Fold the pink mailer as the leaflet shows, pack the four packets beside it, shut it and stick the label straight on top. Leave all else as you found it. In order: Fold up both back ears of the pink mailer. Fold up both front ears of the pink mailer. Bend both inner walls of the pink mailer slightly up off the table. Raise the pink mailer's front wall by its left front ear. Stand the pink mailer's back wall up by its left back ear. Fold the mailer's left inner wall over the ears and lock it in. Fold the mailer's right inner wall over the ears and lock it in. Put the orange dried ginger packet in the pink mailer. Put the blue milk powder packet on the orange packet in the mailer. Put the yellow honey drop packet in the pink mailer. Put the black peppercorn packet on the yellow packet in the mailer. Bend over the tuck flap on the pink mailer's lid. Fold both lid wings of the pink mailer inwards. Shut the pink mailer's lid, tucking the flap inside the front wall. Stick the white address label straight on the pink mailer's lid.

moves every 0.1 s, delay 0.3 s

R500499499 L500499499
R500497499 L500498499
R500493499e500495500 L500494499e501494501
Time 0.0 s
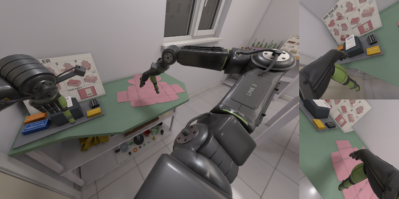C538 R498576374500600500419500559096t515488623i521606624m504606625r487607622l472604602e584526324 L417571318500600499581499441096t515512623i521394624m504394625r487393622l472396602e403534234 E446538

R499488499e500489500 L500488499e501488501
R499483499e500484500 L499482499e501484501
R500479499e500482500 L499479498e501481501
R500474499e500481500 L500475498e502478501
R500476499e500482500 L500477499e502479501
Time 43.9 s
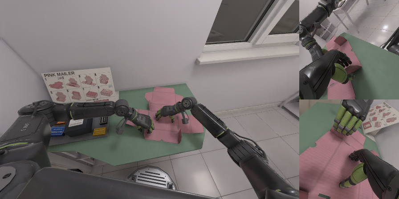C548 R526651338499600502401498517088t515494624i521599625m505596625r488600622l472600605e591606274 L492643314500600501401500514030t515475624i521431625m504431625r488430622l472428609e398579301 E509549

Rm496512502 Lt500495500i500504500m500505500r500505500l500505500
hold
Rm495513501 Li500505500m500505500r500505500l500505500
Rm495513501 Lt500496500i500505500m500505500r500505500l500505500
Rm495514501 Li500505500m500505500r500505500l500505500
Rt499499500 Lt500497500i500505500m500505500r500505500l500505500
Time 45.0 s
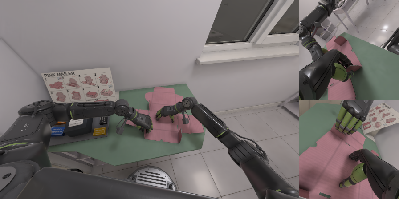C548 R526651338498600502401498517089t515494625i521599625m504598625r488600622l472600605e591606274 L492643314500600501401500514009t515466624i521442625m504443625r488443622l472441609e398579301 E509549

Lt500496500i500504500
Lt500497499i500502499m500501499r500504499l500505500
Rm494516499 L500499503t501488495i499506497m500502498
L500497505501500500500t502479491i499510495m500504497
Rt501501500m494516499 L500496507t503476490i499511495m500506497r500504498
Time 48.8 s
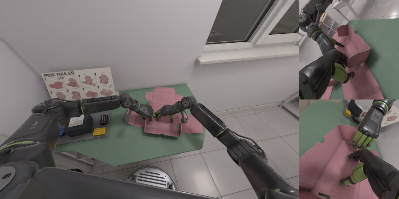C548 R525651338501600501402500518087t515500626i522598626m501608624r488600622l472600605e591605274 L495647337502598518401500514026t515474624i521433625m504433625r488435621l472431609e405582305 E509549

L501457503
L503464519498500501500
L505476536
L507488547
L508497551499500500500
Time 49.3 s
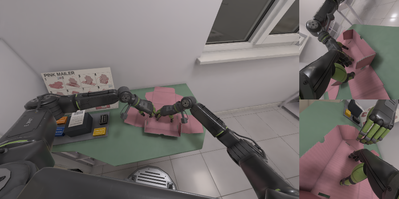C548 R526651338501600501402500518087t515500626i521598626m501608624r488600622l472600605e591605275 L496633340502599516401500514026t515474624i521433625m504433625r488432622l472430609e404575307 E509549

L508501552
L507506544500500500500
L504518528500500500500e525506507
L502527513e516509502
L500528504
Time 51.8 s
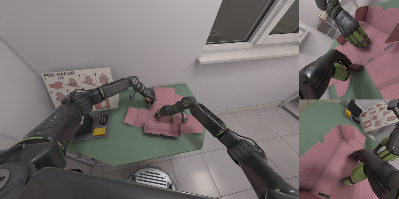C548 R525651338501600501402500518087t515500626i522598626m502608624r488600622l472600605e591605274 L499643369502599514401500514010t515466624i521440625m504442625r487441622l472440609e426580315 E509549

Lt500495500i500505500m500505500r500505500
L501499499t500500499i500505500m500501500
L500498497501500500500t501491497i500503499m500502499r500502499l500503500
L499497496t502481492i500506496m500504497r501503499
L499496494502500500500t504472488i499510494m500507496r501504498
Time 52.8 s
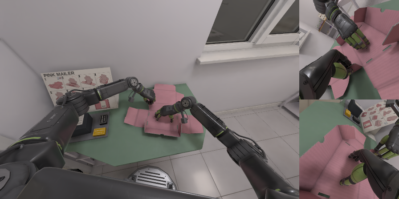C548 R525651338501600501402500518087t515500626i522598626m502608624r488600622l472600605e591605274 L499642366502598519401500514000t514460624i521447625m504447625r488448622l472450609e421580313 E509549

Rt500509501i499494501 L499494484503500499500
L499496482503500499500
L500498481503500499500
L499500482503500499500e487497495
L499502482503500500500
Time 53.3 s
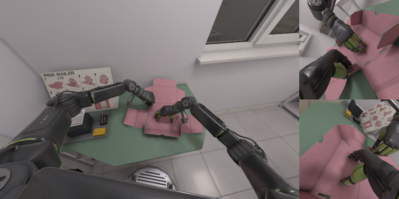C548 R525651337500600501401500517087t515501626i523598626m504608624r488600622l472600605e591605274 L498640359503597526401500514000t514460624i521447625m504448625r487448622l472450609e413579310 E509549

L499504482503500500500
Rt500510501i498493501 L499506482503500499500
L499509482503500499500
L498511483503500500500
L498512485502500500500
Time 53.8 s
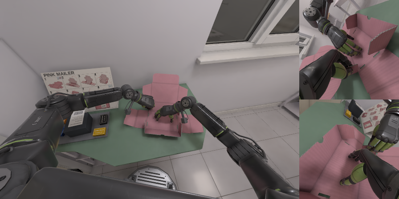C548 R525651337501600501401500517087t515501626i523598626m504608624r488600622l472600605e591605274 L497641352505594534401500514000t513460624i521447625m504448625r487448622l472450609e407579307 E509549

L499512488501500500500
L499512491
L499512492t507476489r501503499l501501499
L499510494
L499508496
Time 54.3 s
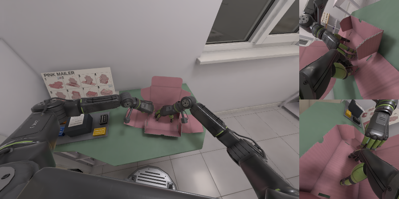C548 R525651338501600501401500517087t515501626i522598626m504609624r488600622l472600605e591605275 L497644347506592539401500514000t513460624i521447625m504448625r487448621l472449610e405581305 E509549

hold
hold
Lt507476489i499513494l499500500
R505509496
R506492496
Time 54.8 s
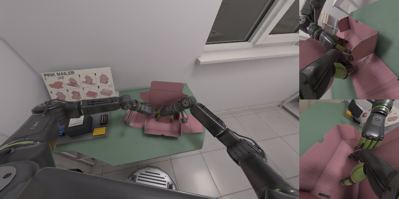C548 R525651338501600501401500517087t515501626i522598626m504609624r488600622l472600605e591605275 L497646346506592539401500515000t514459624i521446625m504448625r488449621l473450609e404582304 E509549

R507472496
R506454497500500500500t500501500i500499500 L498503498499499501500
R506449495501500502500t500485498i500508499m500496499e515482505 Lt506477490l501501500
R509452492503499504500
R513460488506498506500t500487498
R517475485510497509500
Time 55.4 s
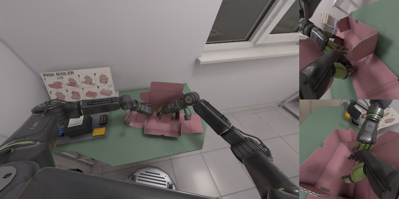C548 R528638335502600500402502517072t515510627i521591627m504602626r488600622l472600605e596600275 L497647345505592538401500514000t515459624i520446625m504447625r488449621l472449609e404582303 E509549

R518489483512496511500
R519498481513496511500
R518502482513496510500
R518503482513496510500
R518504482513496511500
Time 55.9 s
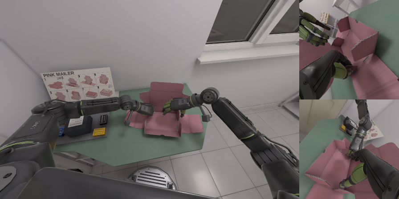C548 R535623329486598516402484511089t515494625i521599626m504599625r488600622l472600605e609599261 L496647345505592538401500514000t514459624i520446625m504448625r488449621l472450609e404582303 E509549

R517504483513496511500 Ll499500500
R517504483513496510500
R517504483513496510500
R515504486511497508500
R507502493505499504500
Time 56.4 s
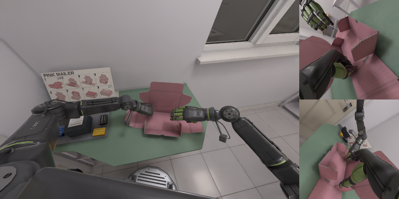C548 R544624320465586538407463497089t515494625i521599626m504599625r488600622l472600605e616600238 L496647345505592538401500514000t514459624i520446625m504448625r488449621l472450609e404582303 E509549

R501500498 Lt507477490l501500500
hold
R499500499
Rt502501500i500502499m500501500
Rt525513501i501510496m500507500r500502499
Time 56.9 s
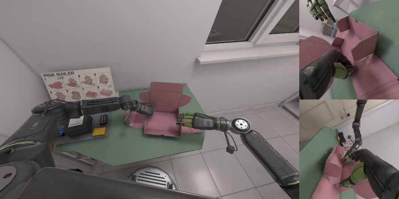C548 R549625316456577546411455490089t515494625i521599626m504599625r488600622l472600605e617601230 L496647345505592538401500514000t515459624i520446625m504448625r488449621l472450609e404582304 E509549

Rt551543492i503523490m500525497r499512497l498504498
Rt556571473i505538477m500541487r497523493l494510494
Rt528585456i505534475m500539483r496533485l491516488
Rt492572457m500524485r496527485l490519482
Rm500511491l493513486
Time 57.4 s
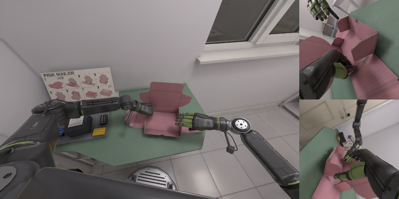C548 R549625316456577546411455490077t565531618i523622616m504624622r487612619l470604603e617601230 L496647345505592538401500514000t515459624i520446625m504448625r488449621l472450609e404582304 E509549

Rt488516489m500508492r499510491l497507492
Rt492505498r499507493l499503497
R499505501501499500500t495502500r500505494l500501499 Lt506476489i500514494l501501500
R500521505t496502500 L498504499i500515493r500503498
R500535508500499500500t499501499 L498505499
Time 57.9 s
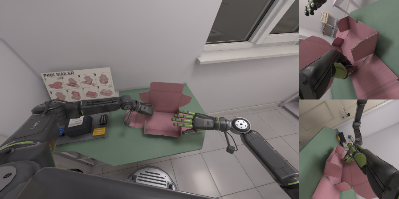C548 R549625316456577546411455490031t560602575i527643597m504652603r483643600l460623585e617601230 L496647345505592538401500514000t515459624i520446625m504448625r488449621l472450609e404582304 E509549

R500539509500499500500t500501499 Lt506475488
R500534510500499500500 Lr500502499l499500500
R501524512500499499500 L498504499
R501513514
R501505514498500500500t501500500
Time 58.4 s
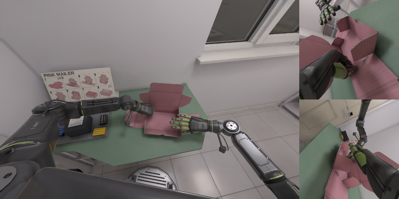C548 R549642321454576546412455487029t556604575i527643597m504653602r483644598l460623585e609609233 L496647345505592538401500514000t515459624i522446625m504448625r487449621l473450609e404582304 E509549

R501501513495500500500t501500500
R501502511490500500500
R500503510486501501500t500499500
R499504510485501502500t500500501e497495523
R499506509485500502500t498500501
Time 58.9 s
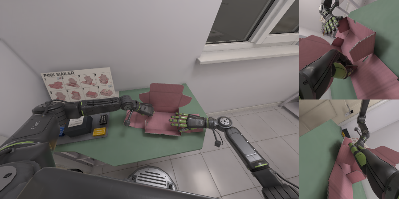C548 R550647328454580539412454490029t557604574i527643597m504653602r483644598l460623585e606610243 L497647345505592538401500514000t515459624i522446625m504448625r487449621l472450609e404582304 E509549

R500509508484500501500t499500501
R499509506485500501500t498500502 Lt505476489l501500500
R500505503492500500500t498500502
hold
hold
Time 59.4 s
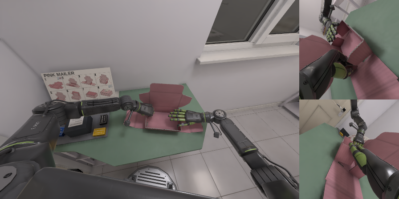C548 R550651332451586514414450505029t556604573i527643597m504653602r483644598l460623585e603608255 L497648345505592538401500514000t515459624i522446625m504448625r487449621l472450609e404583304 E509549

R500505502495500500500t500499502
R500510505489500501500
R499512505488500501500
R499511501490500500500t498499502
R498509498494499499500t500498503
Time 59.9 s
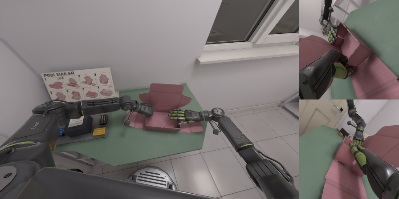C548 R550652333450586505414450510028t556604574i527643597m504653602r483644598l460623585e600608260 L496648345505592538401500514000t515459624i522446625m504448625r487449621l473450610e404583304 E509549

R496508497496500499500t500498503l500499501
R493509497497500499500l499499501
R492510497l499500501
R494510497l499498503
Rt501498503l499496505
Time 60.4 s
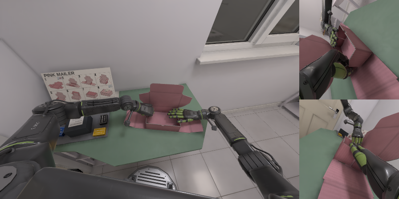C548 R549654334448586495415449515028t554605574i527643597m504653602r483644598l461624583e597608265 L496648345505592539401500514000t515459624i522446625m504448625r487449621l473450610e404583304 E509549

hold
R499510496t501498503l499496505
Lt503482493i498512495m501505498r501501500
Rl499496505 Lt501494498i499504498m500502499r500501500
Lt500501500i500499500m500499500r500499500l500499500
Rl499495506 Lt500503500i501497500m500497500r499497500l500496500
Rl500494507 Lt500505500i501495500m500495500r500495500l500495500
Lt500514500i500487500m500489500r500485500l500484500
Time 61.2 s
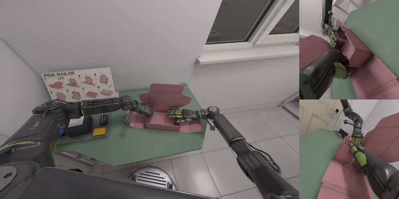C548 R548654334448585496415449515029t556604575i527643597m504653602r483644598l460625583e597608265 L497648345505592538401500514000t515460624i521445625m504447625r487449621l473450610e404583304 E509549

Rl500494507 Lt500512500i500487500m500487500r501488500
Li499493500m500491500r500490500l500492500
Rt499499502 Ll500494500
hold
L500496500i500501500r500499500
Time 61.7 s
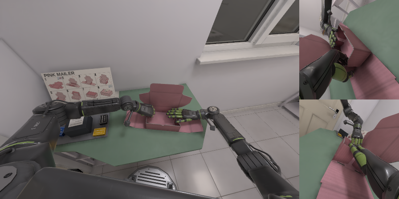C548 R548654334448585497415449514029t556604575i527643597m504653602r483644598l460623585e597608265 L496649345505592538401499514025t515472624i521432625m504434625r487435621l473434610e404583304 E509549

L499478498496499500500
L495459497492498500500
Rt500499501 L488455497490498499500
L480462497489499497500
L469477499488501493500
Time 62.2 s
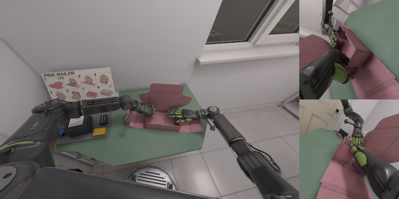C548 R548654334448585497415449514029t555604575i527643597m504653602r483644598l460623585e597608264 L496642344504594534401500513027t515474624i521433625m504432625r487432621l473430610e403579305 E509549

Rt499500501 L459491500488502489500
L455497501488502487500
Rl500495506 L455499501488502487500
Rt500499502 L458503501489502487500
Rl500495506 L460508501490502486500
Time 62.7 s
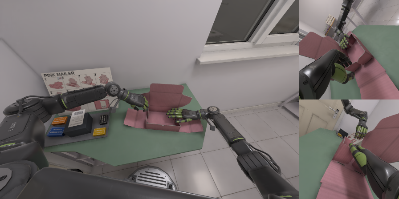C548 R548654334448585497415449514029t555604574i527643597m504653602r483644598l460623585e597608265 L480629343517598514402515512027t515474624i521433625m504432625r487432621l473430610e390574295 E509549

Rt500499501l501494507 L464516501493501485500e495511488
Rl501493507 L467523501496501484500
Rl501492508 L470528500497500483500
Rt499500501 L475527500498500484500e512528495
Rt502499501l500497503 L485518500499500491500e511521498
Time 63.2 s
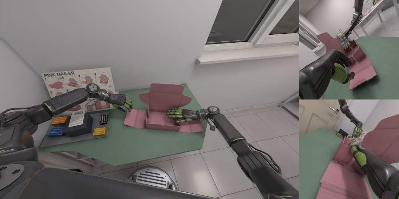C548 R548653334448585498415449514029t556603575i527643597m504653602r483644598l460624584e597608264 L459633343543590497410543510027t515474624i521433625m504432625r487432621l473430610e386580287 E509549

Rl500497503
Rt499500502l499498502
Rl499497503
L500500499500500500500
hold
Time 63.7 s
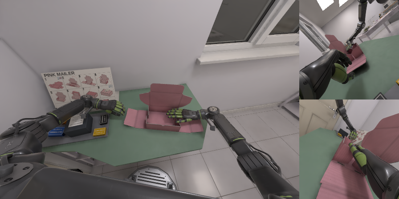C548 R548654334448586497415449514029t557604574i527643597m504653602r483644598l461621587e597608264 L451642342559581495420559509027t515474624i521433625m504432625r487432621l473430610e389588285 E509549

L504504500
Rl500496505 L512513499e508512501
L517516498e511516500
Rl500496505 L520511498e509511501
Rl500497504 L520506498
